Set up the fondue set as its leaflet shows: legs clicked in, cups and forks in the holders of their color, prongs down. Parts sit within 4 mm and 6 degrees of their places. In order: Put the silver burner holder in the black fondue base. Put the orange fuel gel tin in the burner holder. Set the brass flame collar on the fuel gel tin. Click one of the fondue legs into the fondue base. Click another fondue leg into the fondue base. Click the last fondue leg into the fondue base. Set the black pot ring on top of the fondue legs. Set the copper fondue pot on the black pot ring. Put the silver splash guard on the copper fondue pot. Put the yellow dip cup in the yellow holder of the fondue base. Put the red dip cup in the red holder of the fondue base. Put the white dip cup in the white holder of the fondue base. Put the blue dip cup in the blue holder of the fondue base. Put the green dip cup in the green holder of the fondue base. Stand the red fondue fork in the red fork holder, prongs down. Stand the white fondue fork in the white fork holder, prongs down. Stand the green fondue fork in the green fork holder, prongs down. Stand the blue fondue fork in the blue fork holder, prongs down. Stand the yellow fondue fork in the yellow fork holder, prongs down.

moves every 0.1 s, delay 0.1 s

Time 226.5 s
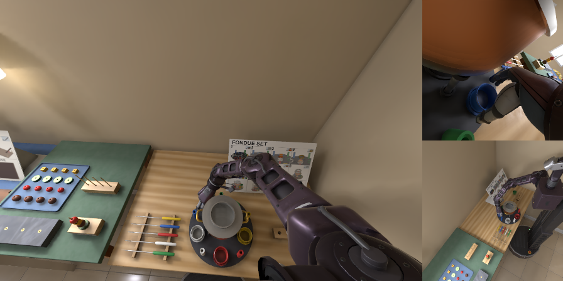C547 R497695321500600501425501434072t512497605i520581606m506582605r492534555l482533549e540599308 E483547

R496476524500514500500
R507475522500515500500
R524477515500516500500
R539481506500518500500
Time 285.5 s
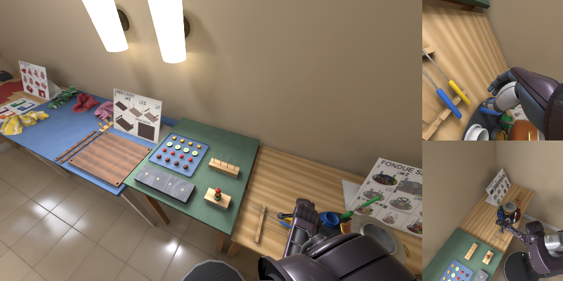C547 R597680303530594485538503592017t513524605i517554605m503554605r489555602l477556591e541632231 E483547

R479522493509501517500e526491474
R484523495508500515500e527491481
R491520497506500512500e525492488
R496515498504500509500e522493494
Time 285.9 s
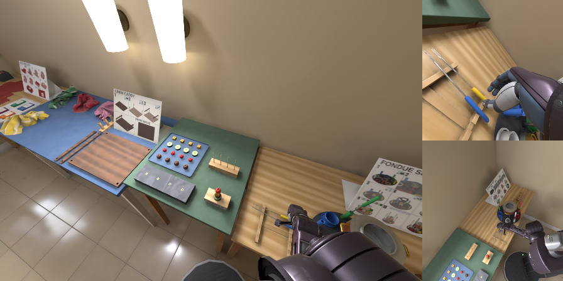C547 R588687301511599495539500592017t513524605i517554605m503554605r489555602l477556591e549629222 E483547

R499509499502500506500e515496497
R499505499e508498498
Re503499499
hold
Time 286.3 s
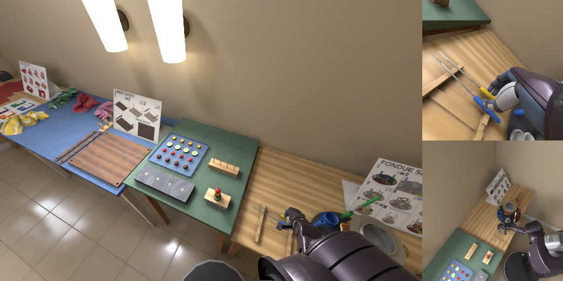C547 R587692301500600500538500592017t513524605i517554605m503554605r489555602l477556591e555627220 E483547

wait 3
R499500501
hold
R499500501
hold
hold
R499513499500502500500e505500502
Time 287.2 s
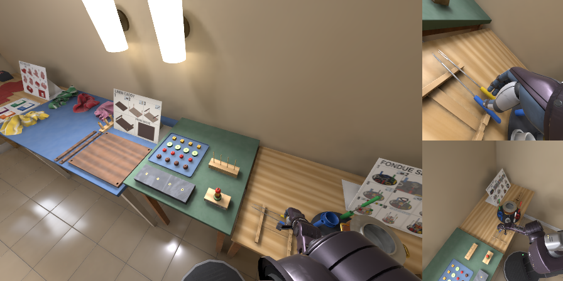C547 R587692301500600500538500592017t513524605i517554605m503554605r489555602l477556591e555627220 E483547

R499525498501503500500e505501506
R499529498e503502508
R499521500e500502509
R499511500500500499500e500502506
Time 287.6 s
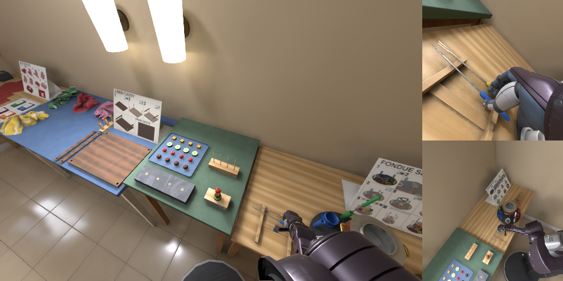C547 R586701300500600501541500591017t513524605i517554605m503554605r489555602l477556591e556628222 E483547

hold
Rm500502501
R499503500
Rm501503501
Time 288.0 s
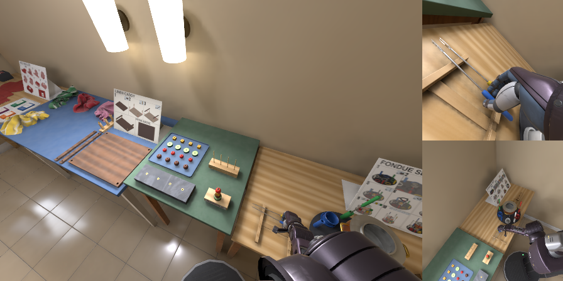C547 R587702300501600501541499591017t513524605i517554605m503553605r489555602l477556591e556628223 E483547

R498501501
R497498501
R496498502m500503501
R496502502
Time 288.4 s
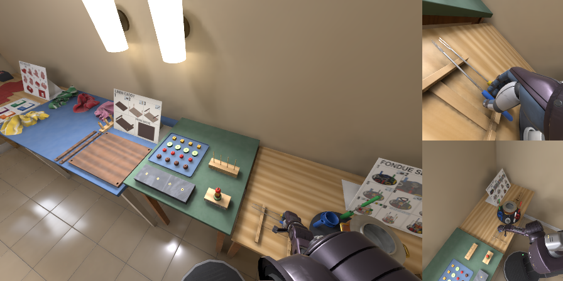C547 R586702300501600501541499591018t513524605i517554605m504555605r489555602l477556591e556628223 E483547

R497504501m499500500
hold
hold
hold
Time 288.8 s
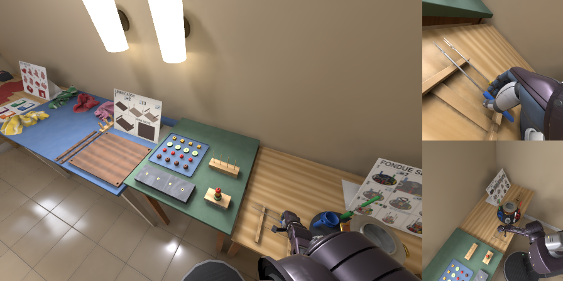C547 R586702301501600501541498591017t513524605i517554605m503555605r489555602l477556591e555628224 E483547

hold
Rt500506500i500495500m500496501r500494500l500496500
hold
Rt500506500i500495500m500496500r500494500l500495500
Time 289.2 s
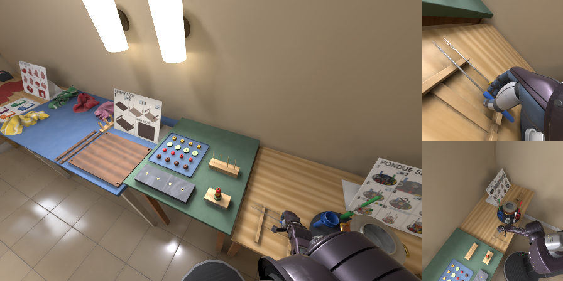C547 R586702301501600501541499591013t513526605i518552606m503552605r489553603l477555591e555628223 E483547

Rt500504500m500494500r500494500l500496500
Rt500501500i500499500m500496500r500494500l500496500
Rt500507498i500497499m500499499l500494500
Rt501509497i500496499r501498499
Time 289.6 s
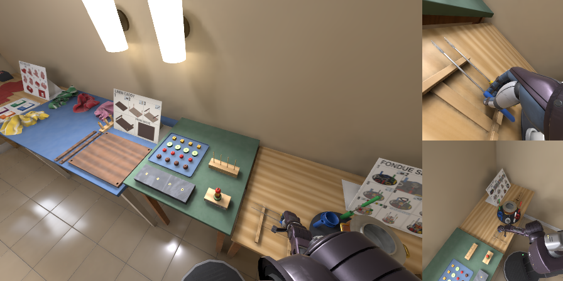C547 R586702301500600501541499591009t513527606i518550606m503548606r489546603l476549591e555628223 E483547

Rt501511497i500495499m501498499r501497499l501496500
Rl501497500
Ri500494498r500498499
hold
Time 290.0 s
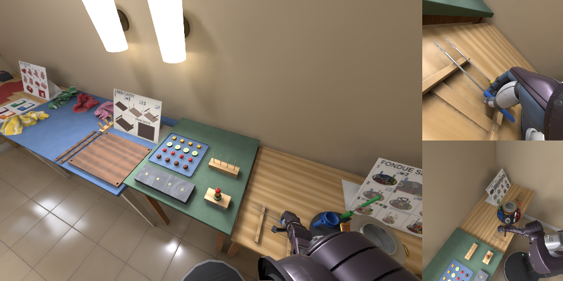C547 R586703301500600501541499591008t513529605i518550606m504549606r489546603l477545591e555628223 E483547

hold
hold
R499494500
R498487501499500499500
R498481501497498494500
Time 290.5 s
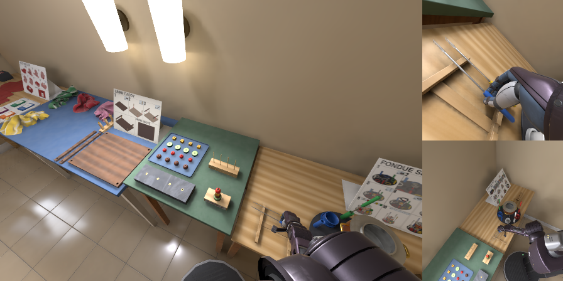C547 R586702301500600501541499591008t513529605i518550606m504549606r489546603l477543591e555628223 E483547

R499477502494496489500e496500495
R500474501492495485500e503498495
R502471502491494483500e512495495
R504471502491493482500e519493496
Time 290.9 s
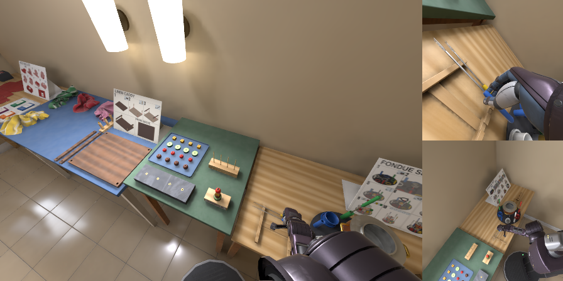C547 R586693301512599494537501593008t513529605i518550606m504548606r489546603l477543591e554628221 E483547

R506471503492492481500e525492498
R507473502492492481500e526492500
R509473502493492481500e520493502
R512474502493493481500e514495503
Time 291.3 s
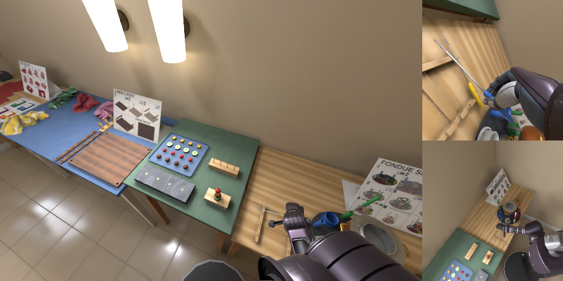C547 R589682301537592486528503596008t513529605i518550606m504548606r489546603l477543591e562625220 E483547

R513476502493493481500e509497503
R515477502494492480500e504499502
R515478502494492480500t499510497m500497498e504499500
R516477502495492480500e507497500
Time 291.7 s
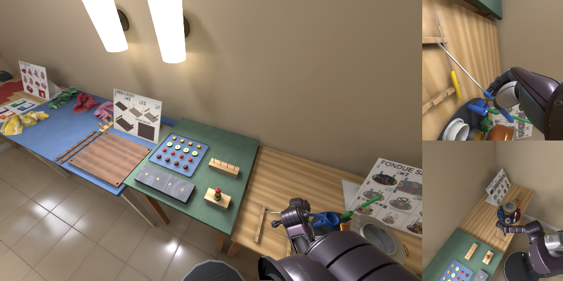C547 R595672302560578483519506598008t513529605i518550606m504548606r489546603l477543591e566624220 E483547

R516477502495492480500
R516478502496491481500
R517479502496491480500
R517479502496491480500
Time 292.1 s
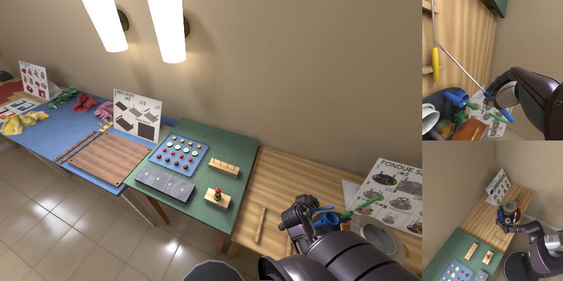C547 R602664302578561486512508599007t513529605i518550606m504548605r489546602l477543591e569622220 E483547

R517480501497492480500
R518480500498491480500
R519482498498491480500
R521484495498491480500
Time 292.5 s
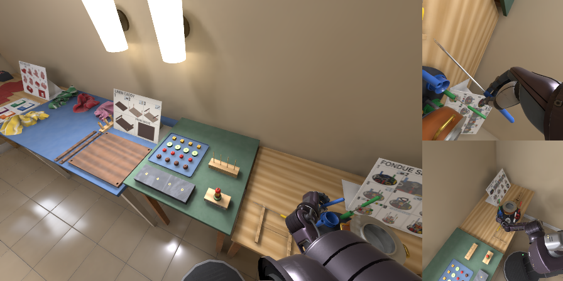C547 R610654303594535495501511599007t513529605i518550606m504548605r489546602l477543591e574619218 E483547

R522487492499491481500
R521492490499492483500
R518496490500493485500e510488491
R512499491500495489500e507492494
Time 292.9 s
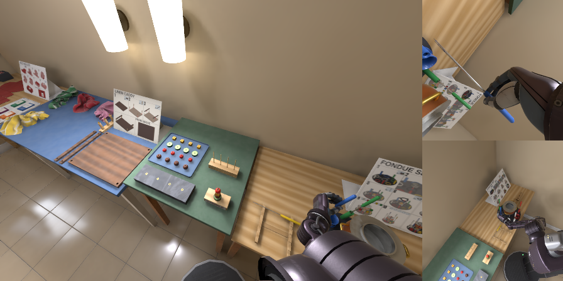C547 R618649301599513505494514599007t513529605i518550606m504548605r489546602l477543591e578614213 E483547

R507500494500496492500
R503500497
hold
R499500500
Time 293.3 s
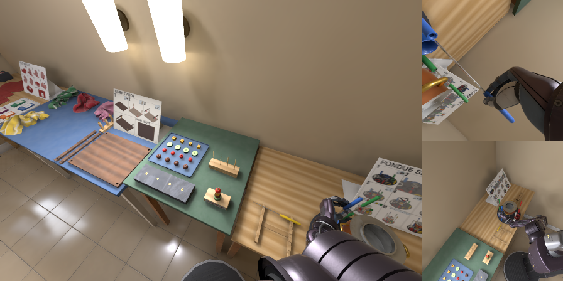C547 R623648298599499511489515598007t513529605i518550606m504548605r489546602l477543591e580611211 E483547

hold
hold
R499501501502500499500
R499503502504500499500
R499507502
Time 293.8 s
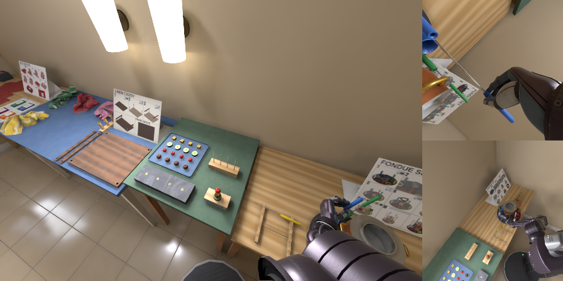C547 R623648298599498511489515598007t513529605i518550606m504548605r489546602l477543591e580611211 E483547

R499510501
R499508500
hold
hold
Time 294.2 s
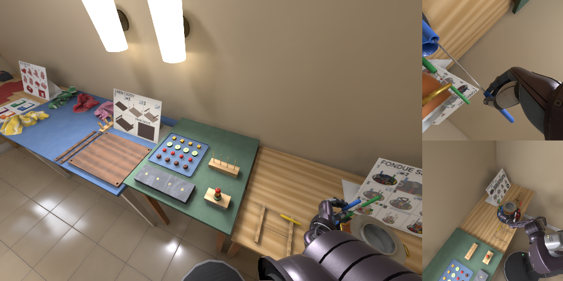C547 R623651298599497511489512599007t513529605i518549606m504548605r489546602l477543591e579613213 E483547

R498500501
hold
R499507501
R499519502501500500500
R499530503502500500500
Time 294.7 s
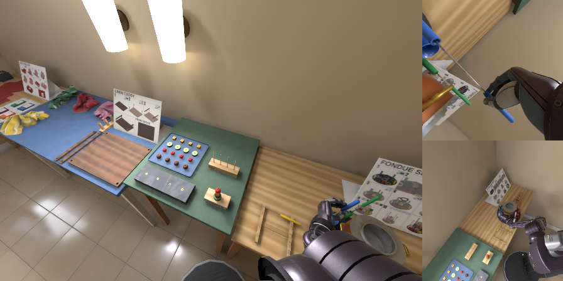C547 R623652298599498511489512599007t513529605i518549606m504548605r489546602l477543591e579614213 E483547

R498534503502500500500
R498531503
R498524502501500500500
R499516501
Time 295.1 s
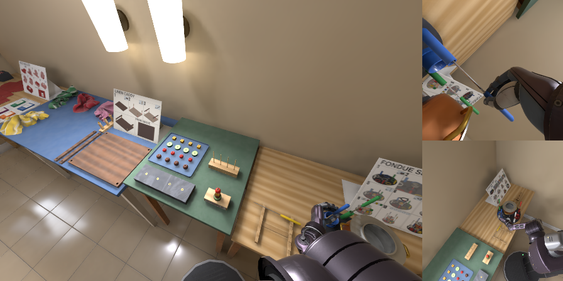C547 R623664299599497511489510599008t513528605i518549606m504548605r489546603l477543591e576618219 E483547

hold
hold
Rt502510497i499496499
hold
Rt502508498i500497499m500498499r501499500
